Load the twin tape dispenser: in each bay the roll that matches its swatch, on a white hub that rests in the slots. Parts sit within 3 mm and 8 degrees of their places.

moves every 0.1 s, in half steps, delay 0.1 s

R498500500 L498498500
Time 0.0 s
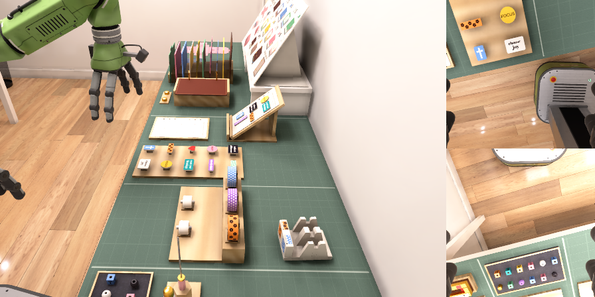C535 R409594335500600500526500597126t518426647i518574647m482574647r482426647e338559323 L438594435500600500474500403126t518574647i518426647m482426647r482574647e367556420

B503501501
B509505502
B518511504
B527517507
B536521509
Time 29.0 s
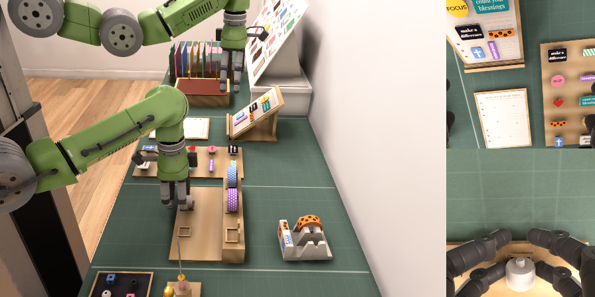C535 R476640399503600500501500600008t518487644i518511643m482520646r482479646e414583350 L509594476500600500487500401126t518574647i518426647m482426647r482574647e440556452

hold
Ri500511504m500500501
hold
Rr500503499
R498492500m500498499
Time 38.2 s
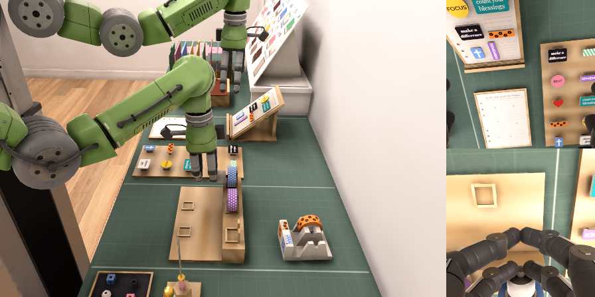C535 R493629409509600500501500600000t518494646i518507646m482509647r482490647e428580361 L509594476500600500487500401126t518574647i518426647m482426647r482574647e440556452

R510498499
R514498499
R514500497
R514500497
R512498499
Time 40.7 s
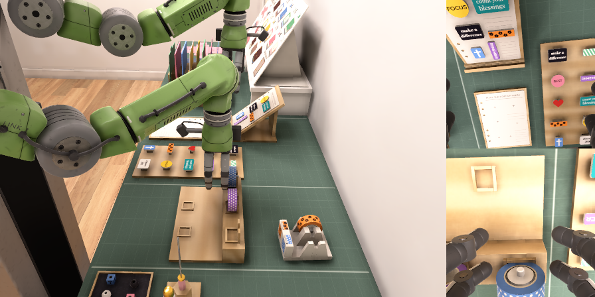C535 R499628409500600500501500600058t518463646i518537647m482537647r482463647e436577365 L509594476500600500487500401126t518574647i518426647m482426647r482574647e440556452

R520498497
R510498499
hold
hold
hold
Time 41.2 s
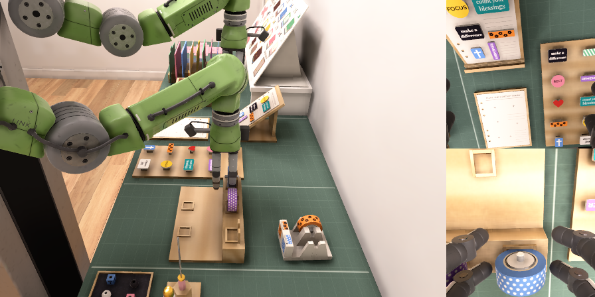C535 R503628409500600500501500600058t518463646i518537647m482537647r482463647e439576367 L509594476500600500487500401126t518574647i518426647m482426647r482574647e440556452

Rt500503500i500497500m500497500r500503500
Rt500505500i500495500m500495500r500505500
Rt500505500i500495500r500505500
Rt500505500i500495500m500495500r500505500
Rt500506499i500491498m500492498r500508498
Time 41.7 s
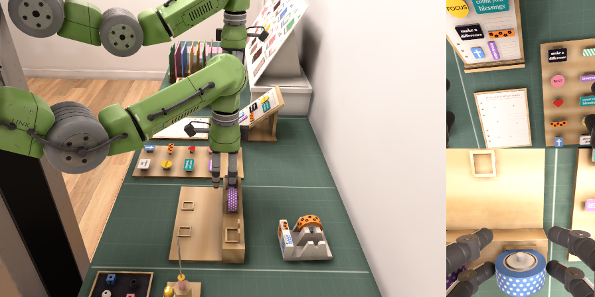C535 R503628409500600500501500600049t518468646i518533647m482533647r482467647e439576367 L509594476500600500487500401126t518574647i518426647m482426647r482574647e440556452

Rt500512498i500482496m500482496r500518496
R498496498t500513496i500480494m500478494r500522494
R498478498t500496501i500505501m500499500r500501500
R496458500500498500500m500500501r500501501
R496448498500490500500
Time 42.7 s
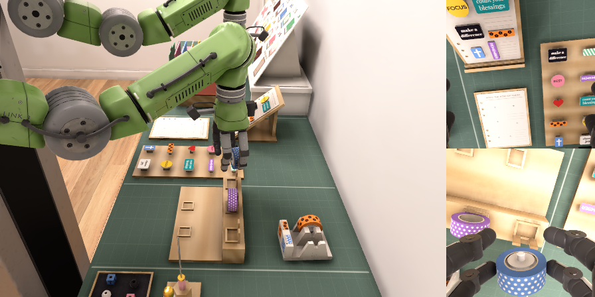C535 R507612404500600501471500596044t518470647i518529646m482532647r482468647e441569366 L509594476500600500487500401126t518574647i518426647m482426647r482574647e440556452

R560510431500444500500r500504499
R560510431500444500500
R562508432498442498500m500496499
R562508432498442498500r500504499
R562508434500442498500m500495499
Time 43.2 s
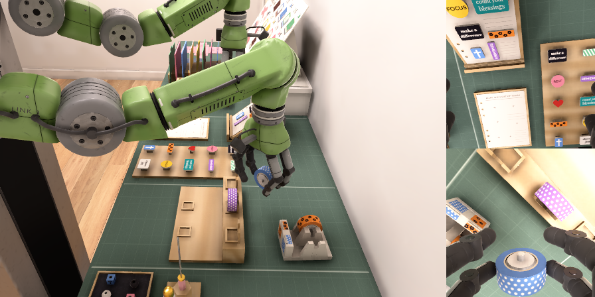C535 R524615385499600500425499566044t518470647i518529646m482531647r482469647e450564362 L509594476500600500487500401126t518574647i518426647m482426647r482574647e440557452

R564506436500444498500r500505499
R564508436500444498500
R564508436500442498500
R562508440500444498500m500494499r500505499
R557508445500450498500r500506499
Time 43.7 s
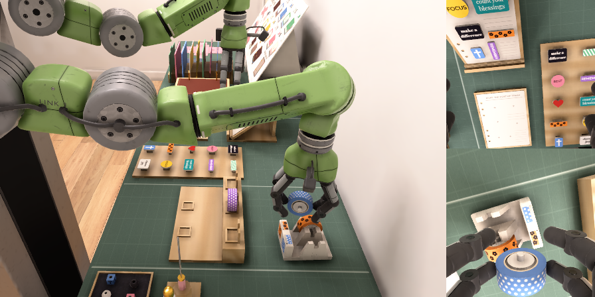C535 R542617368499600501402499518044t518470647i518529646m482531647r482469647e464557357 L509594476500600500487500401126t518574647i518426647m482426647r482574647e440557452

R538516462500466496500
R519524483500482496500
R504516494
R498502500m500494499
Rm500493499r500507499
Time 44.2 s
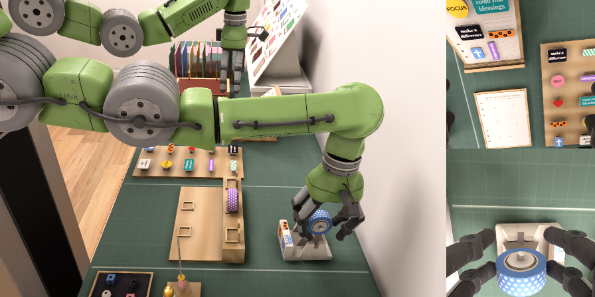C535 R550622361500600501400500496044t518470647i518529646m482531647r482469647e473554354 L509594476500600500487500401126t518574647i518426647m482426647r482574647e440557452

hold
hold
R498508500
R498514500r500507499
R498518500m500492499
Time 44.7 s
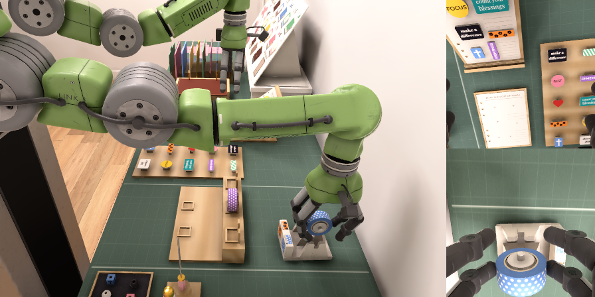C535 R550623361500600501400500496044t518470647i518529646m482531647r482469647e473554354 L509594476500600500487500401126t518574647i518426647m482426647r482574647e440557452

R498516498
R496510498
R496504500r500508499
R498502500
R498502498
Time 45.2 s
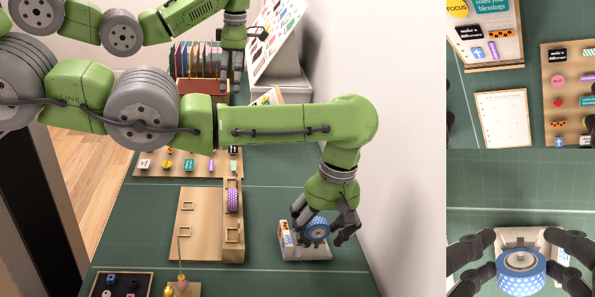C535 R550626361500600501400500496044t518470647i518529646m482531647r482469647e473555354 L509594476500600500487500401126t518574647i518426647m482426647r482574647e440557452

R498502498
R498502500m500492498r500508498
Rm500491498
hold
Rr500509498
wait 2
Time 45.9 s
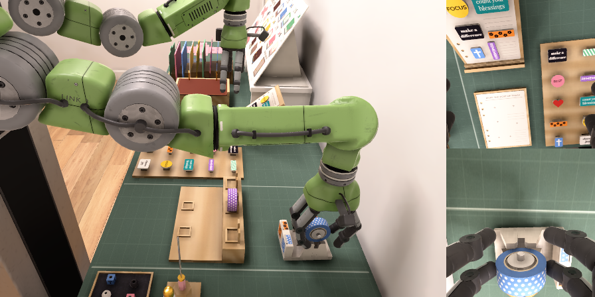C535 R550627361500600501400500496044t518470647i518529646m482531647r482469647e473556354 L509594476500600500487500401126t518574647i518426647m482426647r482574647e440557452

R496502498
R496506498
R496512500
R496516500
R496518500m500490497
R498516500
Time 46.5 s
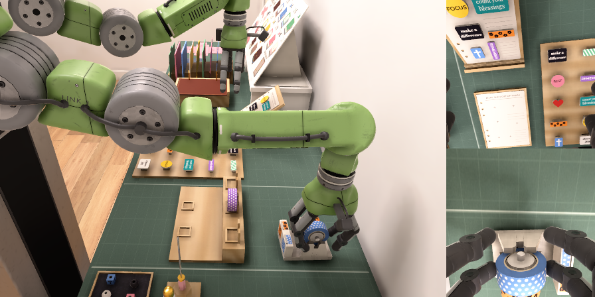C535 R549630361500600501400500496044t518470647i518529646m482531647r482469647e473557354 L509594476500600500487500401126t518574647i518426647m482426647r482574647e440557452

R498514500
R498512498r500510498
R498510498m500490498
R498508500t500497500i500504500m500493498r500507498
Rt500493500i500508500m500498499r500502499
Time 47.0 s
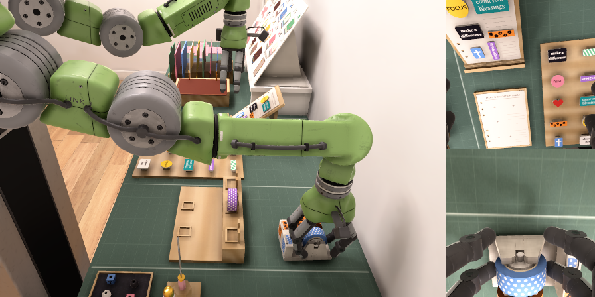C535 R550634361500600501400500496044t518470647i518529646m482530646r482469647e473557354 L509594476500600500487500401126t518574647i518426647m482426647r482574647e440557452

Rm500499499r500501499
Rm500500499r500500499
Rm500501499r500499499
Rm500502500r500498500
Rr500498500
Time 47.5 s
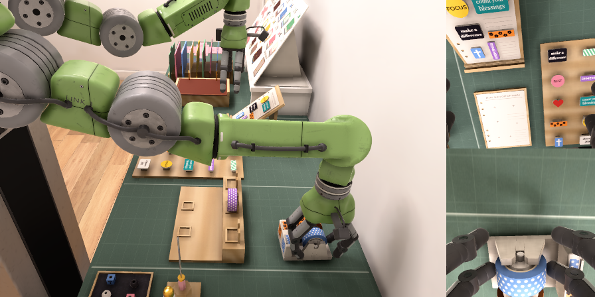C535 R550635361500600501400500496058t518463647i518537646m482532645r482468646e474558354 L509594476500600500487500401126t518574647i518426647m482426647r482574647e440557452

Rm500504501r500496501
hold
Rm500503501
Rm500503501
R496496498r500499500
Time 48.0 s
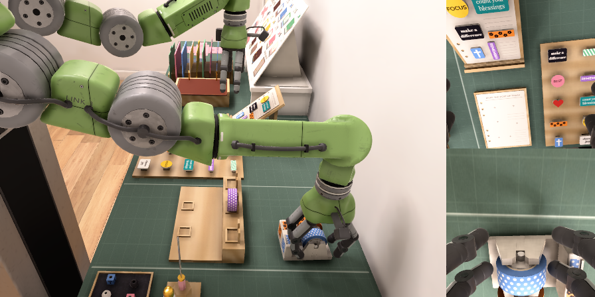C535 R550635361500600501400500496058t518463647i518537646m482535646r482464646e474557354 L509594476500600500487500401126t518574647i518426647m482426647r482574647e440557452

R496478498m500504500
R496456498t500498500i500502500m500506500r500497500
R496432496t500492500i500508500m500510500r500492500
R493418490t500489500i500511500m500510500r500489500
R486416471
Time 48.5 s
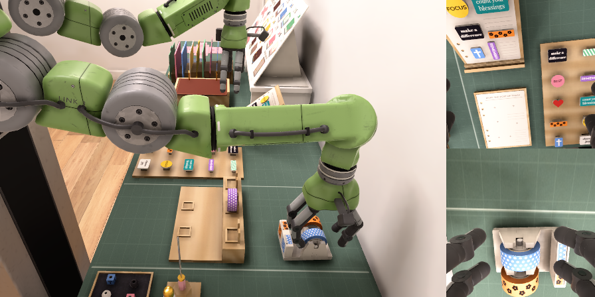C535 R549624360501600501400501496067t518458647i518541646m482543647r482459647e472556354 L509594476500600500487500401126t518574647i518426647m482426647r482574647e440557452

R479422455i500505500
R479440455
R484458465
R491478479
R496492494
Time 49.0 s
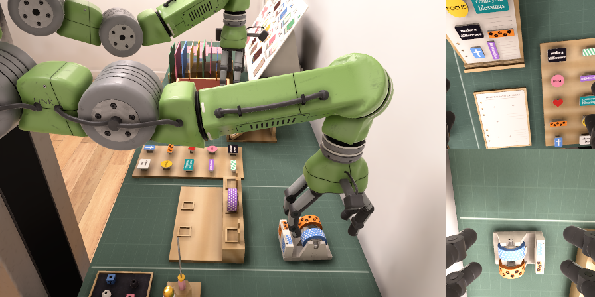C535 R545608351501600501400501496080t518452647i518548646m482548647r482452646e467552350 L509594476500600500487500401126t518574647i518426647m482426647r482574647e440557452

hold
hold
hold
hold
hold
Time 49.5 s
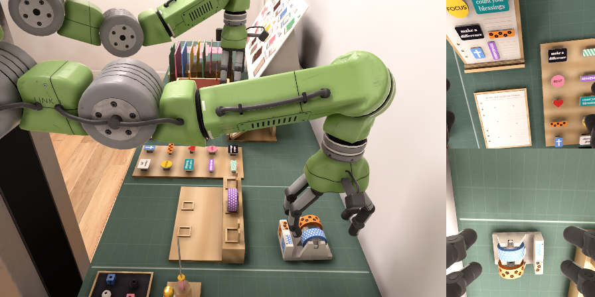C535 R545607351500600501400500496080t518452647i518548646m482548647r482452646e468552350 L509594476500600500487500401126t518574647i518426647m482426647r482574647e440557452

hold
hold
hold
hold
hold
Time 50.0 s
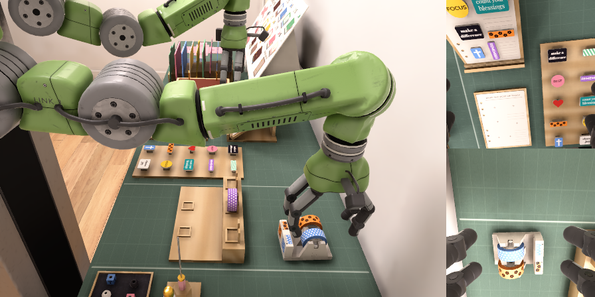C535 R545608351500600501400500496080t518452647i518548646m482548647r482452646e468552350 L509594476500600500487500401126t518574647i518426647m482426647r482574647e440557452

done
